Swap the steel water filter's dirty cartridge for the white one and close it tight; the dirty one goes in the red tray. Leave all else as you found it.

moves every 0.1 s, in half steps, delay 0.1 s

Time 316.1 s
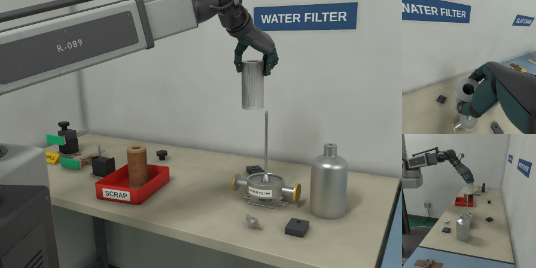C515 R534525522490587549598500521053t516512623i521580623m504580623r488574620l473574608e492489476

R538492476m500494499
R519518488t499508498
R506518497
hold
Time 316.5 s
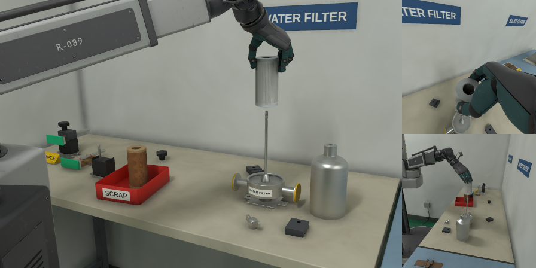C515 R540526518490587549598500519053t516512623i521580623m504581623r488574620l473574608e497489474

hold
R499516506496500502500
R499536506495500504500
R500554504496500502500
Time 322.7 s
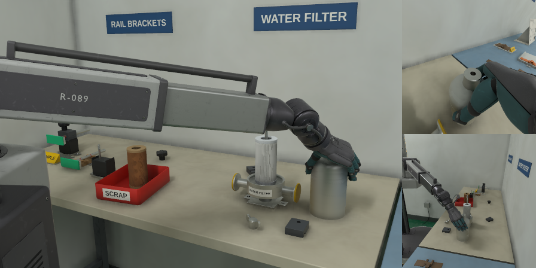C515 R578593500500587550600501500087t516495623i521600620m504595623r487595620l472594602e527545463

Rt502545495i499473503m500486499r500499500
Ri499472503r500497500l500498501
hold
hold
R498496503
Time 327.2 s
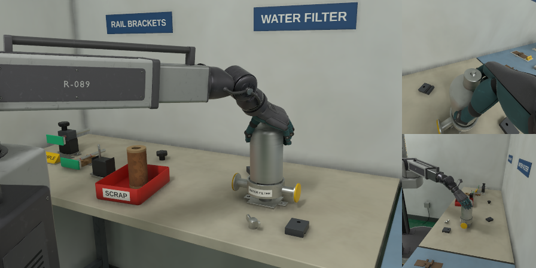C515 R540576519491586549598500519085t515496622i521598621m503593623r487592620l472592603e497531474

R498510499
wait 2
R498502503t502534499i499481503m500491500
R498500503t501512501i500494501m500497500
Rt500499500i500501500m500501500
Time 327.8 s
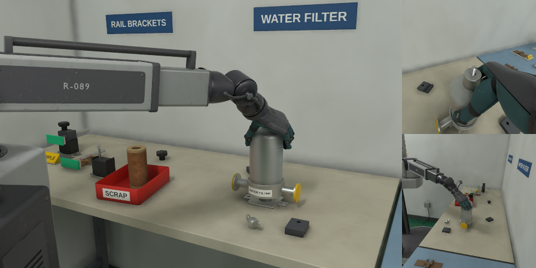C515 R540577519490587549598500519087t516495622i521600620m503594623r487592620l472592603e497532474

Rr500501500l500501500
Rt500499500r500502500
R499496502i500499500m500501500l500502499
R499484502t500499501i501500500m500503500r500504500l500503499
R499464502i500501500m500504500r500504500l500503499
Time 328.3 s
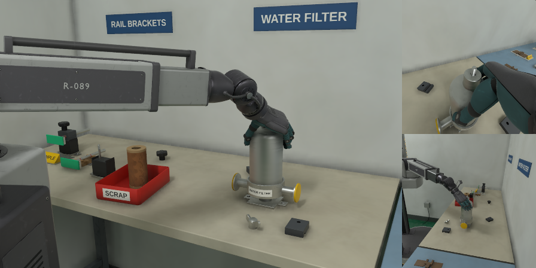C515 R540577519490587549598500519091t516493622i521602620m503596623r487594620l472594602e497532474

R499440502
R499426502t500499500m500505500r500505500l500504498
R501434503t500499499i500501500m500506500r500508500l500505497
R500454504t500499499l500505497
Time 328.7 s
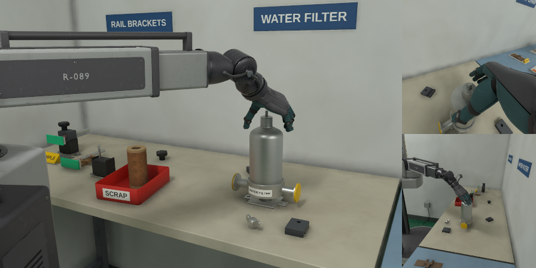C515 R540563519491587549598500519093t515492623i521602619m503601623r487600620l471598601e496522474

R498476503t500499499
Ri500501500
R501500503
hold
hold
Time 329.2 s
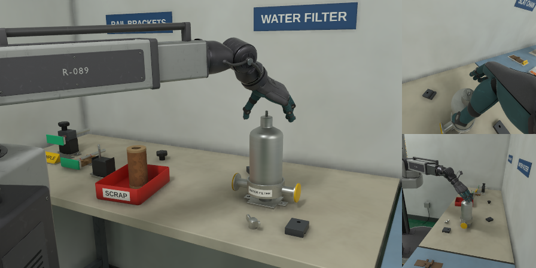C515 R540559519491587549598500519093t516491622i521603619m503604623r487606620l471601598e496517474

hold
R491504483492496498500t499504500i500497501m501497499r500497500l500498501
R483510462482490494500t499508500i500494502m501494499r500493500l501495503
R476516446475486492500t500510500i500491503m500491500r500490500l501493504
R474520438471484490500t500511500i500490502m500490500r500490499l500493503
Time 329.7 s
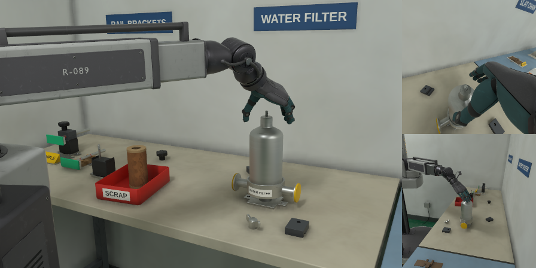C515 R538561513491591541597499524088t515496622i521599620m504600623r487600620l472598600e493516470

R473526435468484491500t500511500i500490502m500489500r500490499l500493503
R472532437467484490500t500511500i500490501m500489500r500490500l500493503
R473540440467482490500t500509500i500491501m500489500r500490500l500494502
R474546445468484491500i500493500m500495500r500495500l500493502
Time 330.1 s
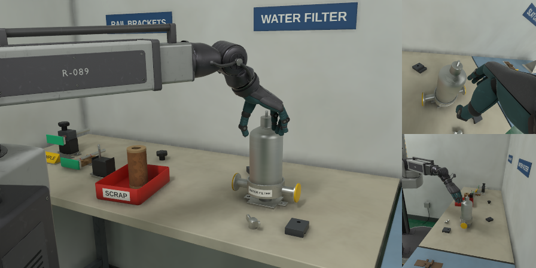C515 R532567497495598518593498536062t515510622i521586623m504586623r487587619l472589604e487519463

R478556447475486492500t500499500i500498500m500501500r500496500l500497501
R480568451481490493500t500505500i500493500m500498500l500497501
R482582459489494496500t500496500i500499500m500498500r500499500l500503499
R486594469496498500500t500499500l500501500
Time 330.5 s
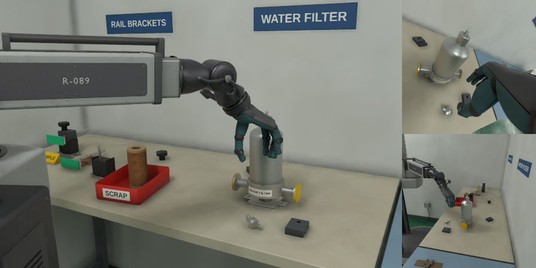C515 R527581485500600501589500545052t515514622i521579623m504583623r487582620l472584606e481530457

R492600482t500502500i499500500m500499500l500499500
R498602492t501518497i500492499m500496499
R498580499t500502500i500501500m500499500
R499554502m500501500l501498501
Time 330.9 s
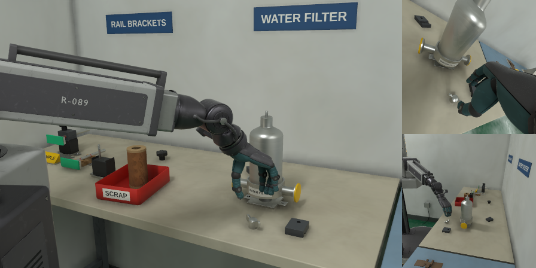C515 R526603481500600500589500545041t516521621i521576623m504579622r487582619l472584606e481547455

R499526502t499492501l501498501
Rl500499500
Rl500501500
hold
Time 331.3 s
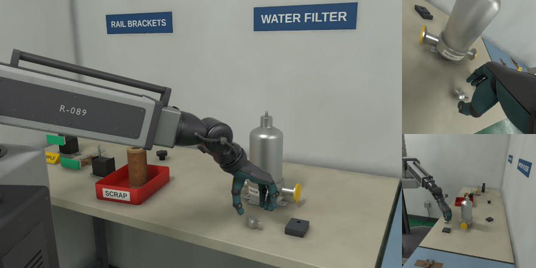C515 R525608481500600500589500545052t515514622i521581623m504581623r487582619l472582606e481549455

R501502503t500502500i500498500m500499500r500498500l500498500
R502518504t500505500i500495500m500495500r500495500l500495501
R502534504500502500500i500495500l500497501
R503542502i500495500m500495500r500495500
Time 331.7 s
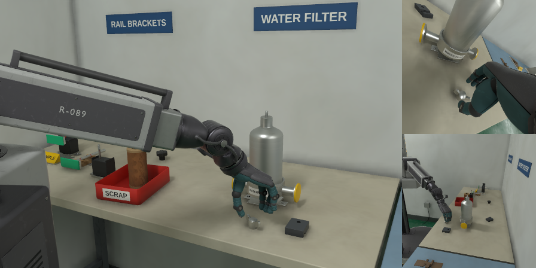C515 R526612481500600500589500545044t515518622i521577623m504577623r487578619l472579607e482553456

R502542501t500501500i500495500m500495500r500495500l500497500
R499526502t500501500i500495500m500496500r500495500l500496501
Rt500502500i500495500m500495500r500495500l500495501
Rt500504500i500495500m500496500r500495500l500493501
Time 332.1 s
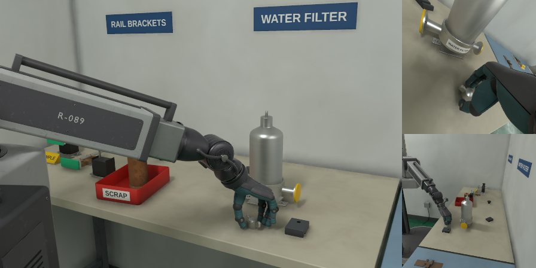C515 R526618481500600500590500544038t515519622i521572623m504573623r487573619l472576607e482557456

Rt500505500i500495500m500496500r500495500
Rt500505500i500495500m500496500r500495500l500497500
Rt500505500i500495500m500496500r500495500
Rt500505500i500495499m500496500r500495500
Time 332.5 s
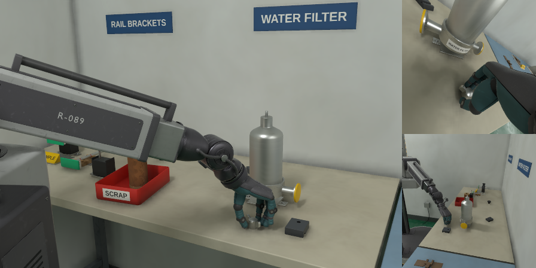C515 R526618481500600500590500544027t515525622i521565623m504567623r488567619l472570608e482557456

Rt500505500i500495499m500496500r500495500
Rt500505500i500496499m500496500r500495500l500505500
Rt500505500i500499500m500496500r500495500
Rt500501499i500502500m500496500r500496500
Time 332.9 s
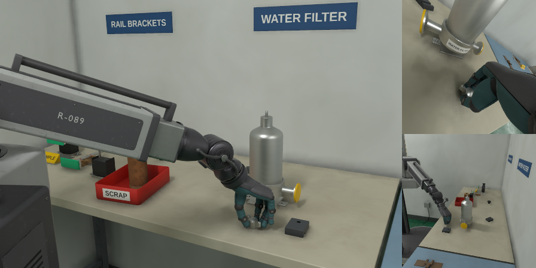C515 R526618481500600500590500545016t515530622i521560622m504562623r488559620l472574608e482557456

Rt500502499i500504501m499500500r500498500
Rt500507498i500501500m500499499
Rt501513496i500496499m500498499
Rt500509498i500497499
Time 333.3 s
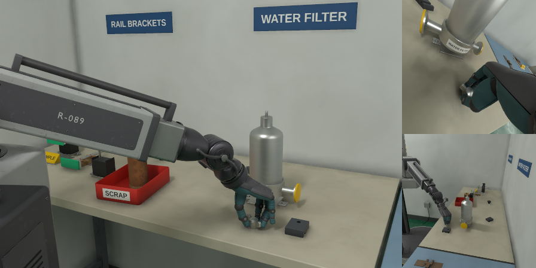C515 R526618481500600500590500545015t516532622i521563623m504562623r488558620l472575608e482557456

Rt500506499m501496499
Rt499506498i500497499m501495498
Rt500508497i500496499
R499494502t500509497m500495498
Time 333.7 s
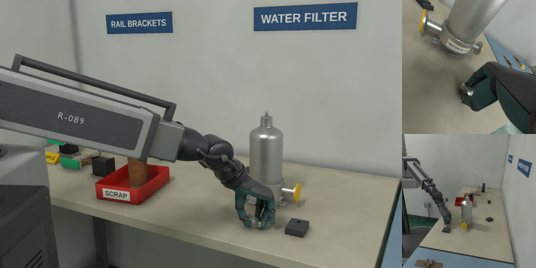C515 R526618481500600500590500545014t516533622i521562622m504562623r487558620l472575608e482557456

R499486502
R501478503
R501466503t499509497
R501440505t499510497i499496500m500494498
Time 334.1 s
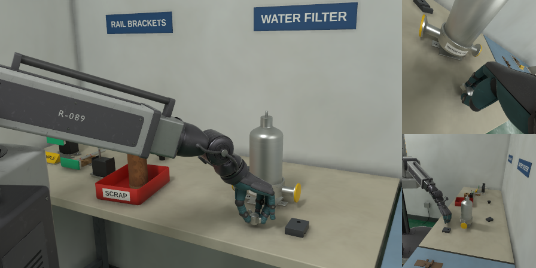C515 R526614481500600500590500544014t516533622i521562622m504562623r487558620l472575608e482555456

R503416511t500512496i499495499
R505406519t500513495m501493497
R508404526i500493498m501492497r500499500
R510406534
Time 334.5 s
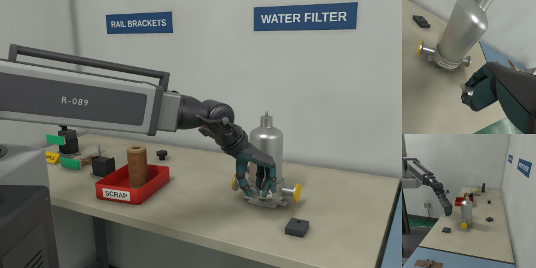C515 R527593485500600500590500544013t516534621i521561622m504562623r487558620l472575608e482537458

R512412539500496500500
R514418543500484500500
R516422544500472500500
R515424549500466500500
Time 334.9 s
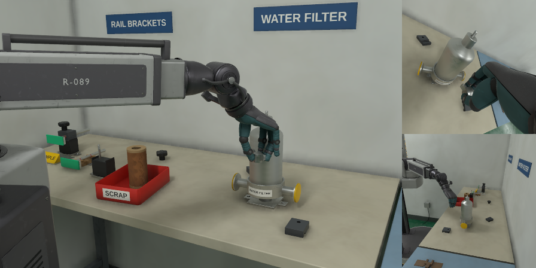C515 R530574494500600500584500554013t516533622i521561622m504562623r487558620l472575608e487522464

R518428552500466500500
R519430555500466500500
R518432557500466500500
R519432558502466501500
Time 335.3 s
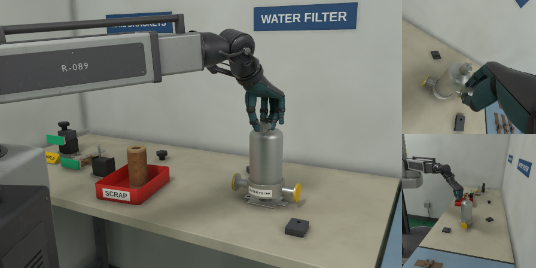C515 R534559505500600499567501574013t516533621i521561622m504562623r487558620l472575608e497509471

R519436558502468501500
R517448554501478498500
R515466549501490498500
R510496534502496501500
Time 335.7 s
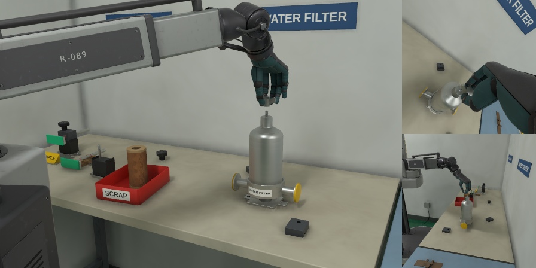C515 R538548515500600500554500584013t516533621i521561622m504562623r487558620l472575608e504501477

R505516519
R500516507500500500500
Rt499512496i499495499r500498499
R499500502
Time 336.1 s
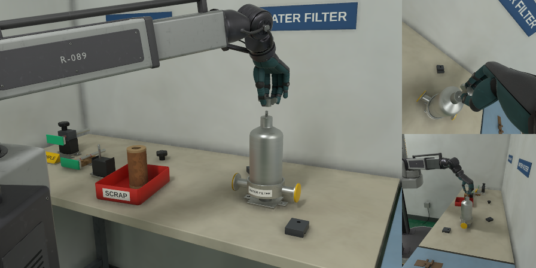C515 R539550519500600500553500585013t516533622i521561622m504562623r487558620l472575608e506502481

Rr500497499
R499502502
R499508502
R499514502
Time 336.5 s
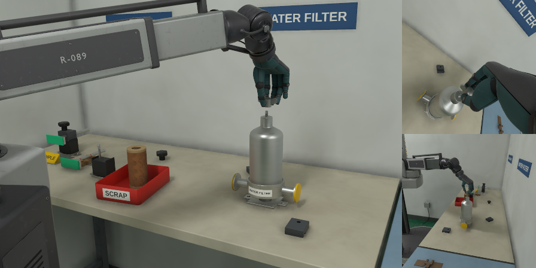C515 R539551519500600500553500585013t516533622i520561622m504562623r487556619l472575608e506502481

R499518502
R499518502
R499518502
R499516502
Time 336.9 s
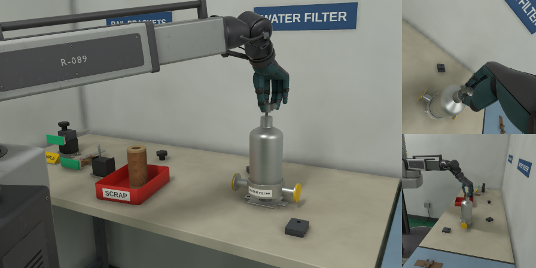C515 R539554519500600500553500585013t516533622i520561622m504562623r487556619l472575608e506505481

R499510502
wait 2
R502500501t499507498i500497499m500496498r500499500
Rt500501500i500501500m500501500r500501500
Rt500499500l500501500
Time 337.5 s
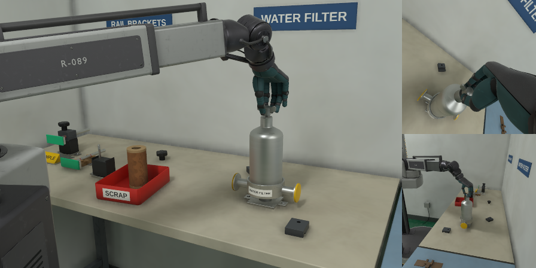C515 R539555518500600500553500585015t516532622i521562622m504562623r487557619l472575608e506507481

R501500503i500501500m500501500r500501500
Rt499499500i500501500m500501500r500501500l500502500
Ri500501500m500501500r500502500l500502500
Rt499495499i500505500m500505500r500505500l500505499
R499498502t499491499i500509500m500509500r500511500l500508498
R499486502t499488499i500512500m500511500r500516500l500509498
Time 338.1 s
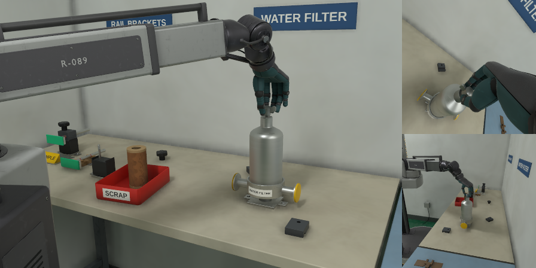C515 R539555519500600500553500585020t516530622i521564622m504564623r487559619l472578607e506507481

R499472502t499489500i500513500m500512500l501509498
R498466496496502502500t500489501i500513501m500511500r500515500l500508497
R497464489492504505500t500490501i500512501m500511500r500514500l500508497
R497470482488510509500t500489500i500511499m500511500r500514500l500508497
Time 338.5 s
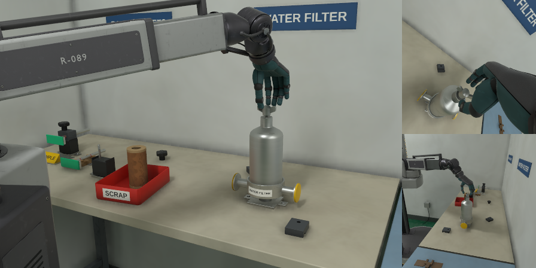C515 R539549518499600498554502584052t515514622i521582623m504581623r487579620l472590604e506500481

R497476477482514515500t500489500i500510499m500511500r500512500l500508496
R495480476479514516500t500489500i500510498m500511500r500510500l500508496
R495482476479514516500t500489500i501510498m500511500r501508500
R497482477479514516500t500489500i501510497m500511500r501509500
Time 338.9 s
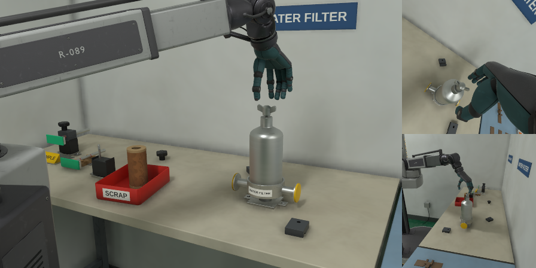C515 R538545512490599488560516578076t515502622i521594622m504593623r487593620l472599600e508494482

R498486480483512513500t500491500m500509500r500507500
R499492490489506507500
Rr500502500
Rr500503500
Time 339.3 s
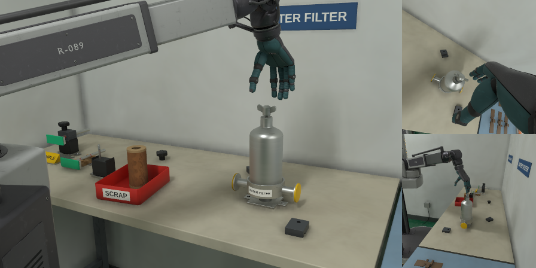C515 R537542507479595477564531570093t515491622i522603619m504605623r487603620l472602598e511489484

hold
hold
Rt517509502i500507497m500503499
Rt547538497i502519490m500514496r499506497l499501499
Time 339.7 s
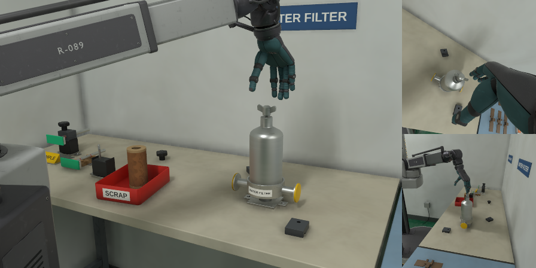C515 R537541507479595477564531570093t515490622i522604619m504605623r487606620l472602598e511489485

Rt558567480i504526483m500525491r498518490l496504498
Rt537586460i505528478m501533483r496527482l492510492
Rt497579455i503518483m501526483r496525480l490516485
Rt480551469m501516487r497518482l493512488
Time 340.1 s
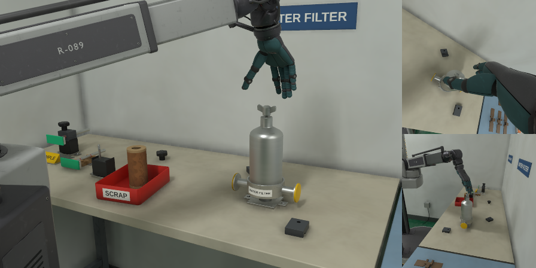C515 R537542508479595477564531570063t578553605i525631603m504631614r485623610l468606595e511489485

Rt486520488i500501499m500507493r499506494
Rt493503500i501496504m500499501r500502498l499502497
Rt494493510i502492509m500459522r501479516l499496504
Rt487486515i502481516m500406510r504428520l504464519
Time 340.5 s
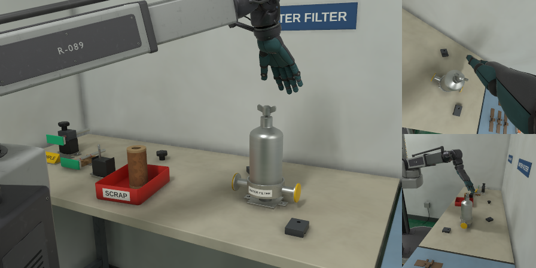C515 R537542507479595477564531570025t560600577i527636597m505644604r483638597l461619583e511489485

Rt479481515i502481514m501395473r508397488l514426508
Rt478485509i501487509m501428451r508414457l519423481
Rt485493503i500490506m501473466r505459458l508447464
Rt494497500i500492504m500495489r502489475l509480471
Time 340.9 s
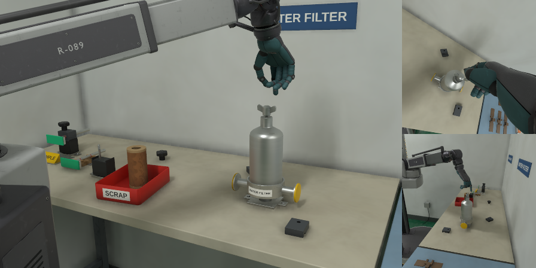C515 R537542507479595477564531570000t536581594i529617612m505532584r491531585l473538586e511489485

Rt499497500m500498493r500498490
R499502502t500497501r500499494l502499495
R499514502t500498501
R500528500
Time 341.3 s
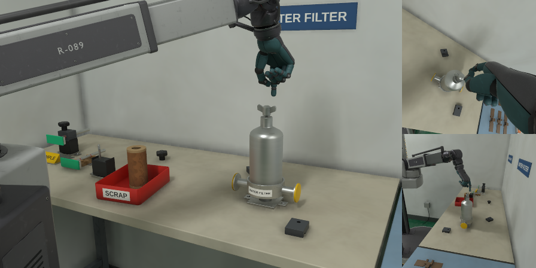C515 R537542507479595477564531570000t533579594i529610616m505529575r492526569l481529565e511490485

R500534500
R500534500
R499530502
R500526500
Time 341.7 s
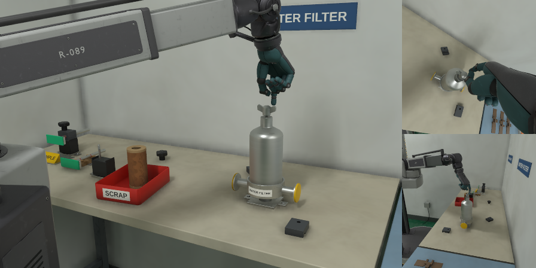C515 R537549507479595477564531570000t533578594i529610616m505529574r492526569l481529565e511497484

R502516489
R500504477
R484500465500504500500
R467500462500506500500
